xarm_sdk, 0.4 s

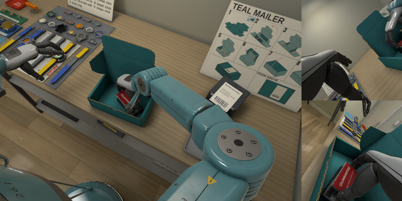R 504 -29 65, 1 1 -100, 36 93 1, 78, tips 15 0 125, 21 93 125, 4 93 125. L 441 241 152, 49 -12 -87, -84 22 -50, 96, tips 15 12 123, 22 -104 125, 4 -106 125. Base. Camera 208 -257 652, 47 21 -86, 47 -88 4
right.set_servo_cartesian([504.4, -28.8, 64.7, 179.2, 0.1, 159.0])
right.set_gripper_position(691)
right.move_thumb(15.2, -0.3, 124.8)
right.move_index(21.3, 92.8, 125.4)
right.move_middle(4.1, 92.7, 125.3)
left.set_servo_cartesian([441.0, 241.1, 152.5, -149.9, 0.1, -104.6])
left.set_gripper_position(850)
left.move_thumb(14.9, 11.9, 122.7)
left.move_index(21.5, -104.4, 124.7)
left.move_middle(4.2, -106.1, 125.3)
base.move(0.0, 0.0, 0.0)

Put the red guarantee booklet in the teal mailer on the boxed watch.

right.set_servo_cartesian([504.2, -28.8, 40.6, 179.1, 0.2, 159.0])
right.set_gripper_position(559)
right.move_thumb(15.2, 2.7, 124.8)
right.move_index(21.2, 90.5, 125.7)
right.move_middle(4.2, 91.3, 125.3)
left.set_servo_cartesian([441.2, 240.9, 152.6, -149.9, 0.1, -104.6])
left.move_thumb(14.9, 12.0, 122.7)
left.move_index(21.5, -106.3, 124.4)
left.move_middle(4.3, -106.3, 125.3)
base.move(-0.1, 0.0, 0.0)
